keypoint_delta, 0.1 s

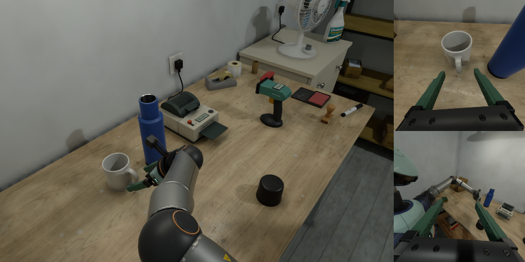R 502 252 293, -98 18 -6, -7 -4 100, 80. L -170 608 532, -66 67 34, 45 0 89, 72. Camera 672, 0 63 78, 100 0 0

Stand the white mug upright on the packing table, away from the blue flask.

R500500500 L519461491502500506497500491
